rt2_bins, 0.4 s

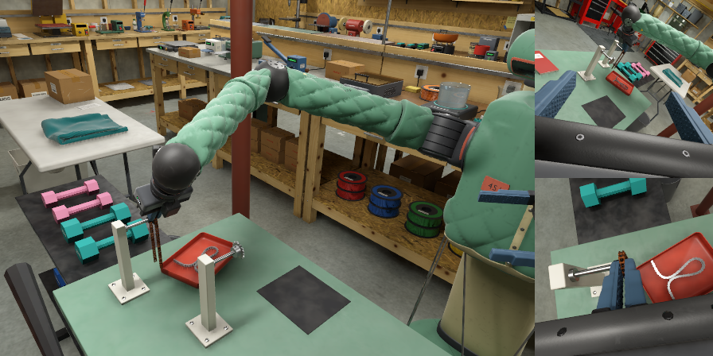R 890 -509 188, -1 -60 -80, -100 0 0, 5. L 575 70 328, 55 -83 -10, -77 -55 33, 110. Camera 1206 208 665, -61 -66 -45, -74 67 3

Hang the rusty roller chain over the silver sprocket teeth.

0 128 129 131 128 128 128 255 128 128 128 128 128 128 0
